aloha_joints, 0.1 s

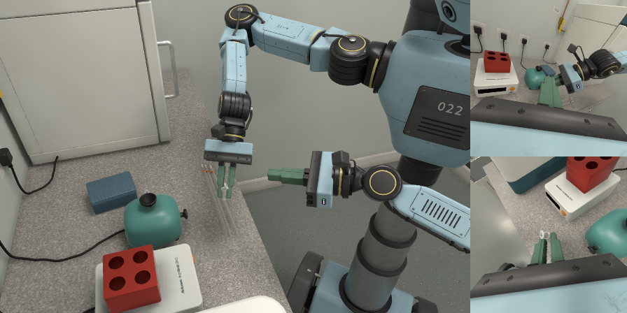R joints 74 104 -93 132 -114 29 -162, 374 -394 154, 67 24 -70, 36 -93 1, 9. L joints 65 2 -83 100 -160 25 -126, 362 -279 253, 22 -97 -13, -96 -24 13, 0. Torso joints 389. Camera 891 -82 770, -67 -37 -64, -48 88 0
[1.135, 0.027, -1.453, 1.744, -2.795, 0.433, -2.204, 0.00, 1.290, 1.813, -1.624, 2.302, -1.982, 0.509, -2.836, 0.08, 0.389]

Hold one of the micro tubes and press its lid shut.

[1.114, 0.005, -1.445, 1.711, -2.789, 0.420, -2.235, 0.00, 1.279, 1.793, -1.595, 2.301, -1.880, 0.513, -2.948, 0.04, 0.389]
